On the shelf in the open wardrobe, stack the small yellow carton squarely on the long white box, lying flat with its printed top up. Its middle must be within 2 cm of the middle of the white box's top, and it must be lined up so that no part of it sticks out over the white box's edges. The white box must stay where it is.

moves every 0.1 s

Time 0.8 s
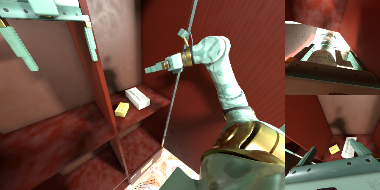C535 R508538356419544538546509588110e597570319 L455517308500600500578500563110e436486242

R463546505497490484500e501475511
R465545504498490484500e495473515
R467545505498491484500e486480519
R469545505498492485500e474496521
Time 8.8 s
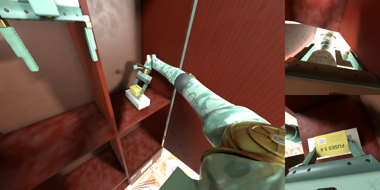C535 R490591393457586471445500584089e546548344 L455517308500600500578500563110e436486242

R500512499501500501500
R500513499
R500510499
R500505499 L500499499
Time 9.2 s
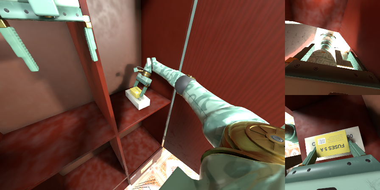C535 R490595392456586472445499583089e548551343 L455517308500600500578500563110e436486242

hold
hold
hold
R500500500500499500521
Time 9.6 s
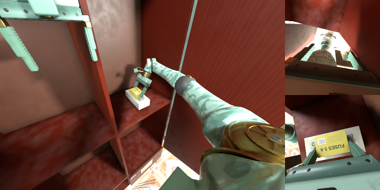C535 R490596392456586472445499584089e548551344 L455517308500600500578500563110e436486242

hold
R500500500500500500500
hold
R500497499
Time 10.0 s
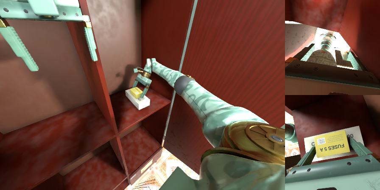C535 R490596392457586471444500583110e547551344 L455517308500600500578500563110e436486242

R496484496
R493468493e502491501
R493454490
R495447488
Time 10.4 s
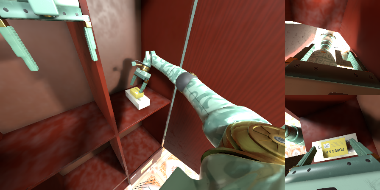C535 R488582390457586472445499583110e548547344 L455517308500600500578500563110e436486242

R500446487
R503449487
R505458489
R505468491
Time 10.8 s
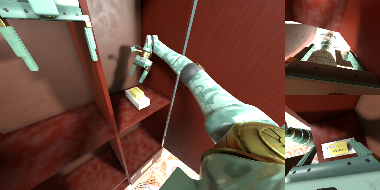C535 R489562385456586472445499583110e551538344 L455517308500600500578500563110e436486243

R503482494
hold
R500499499
hold
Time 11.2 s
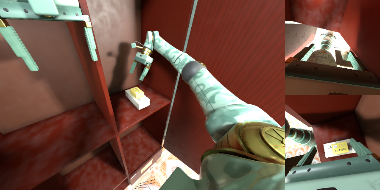C535 R489559384456585472445500583110e552536344 L455517308500600500578500563110e436486242

hold
hold
hold
R500499499
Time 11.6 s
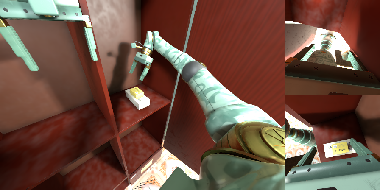C535 R489559384456585471445500583110e552536344 L455517308500600500578500563110e436486242

hold
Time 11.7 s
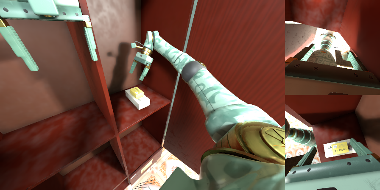C535 R489559384457585471445500583110e552536344 L455517308500600500578500563110e436486242

hold
hold
hold
hold
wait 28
done
